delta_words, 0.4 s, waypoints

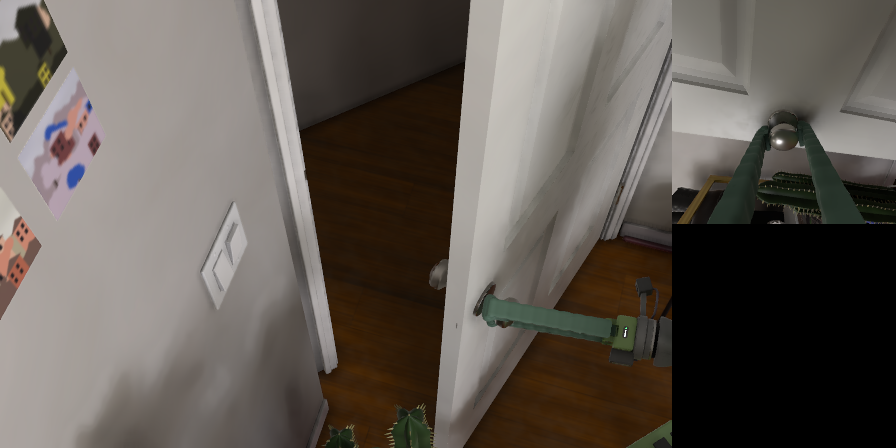R 175 1390 645, -95 11 28, 19 94 28, 53. Camera 2297, -6 86 51, 100 7 0

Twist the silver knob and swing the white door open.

R right 11 up 1 near 7 tipnear 1 ccw 1 tipright 1 open 18
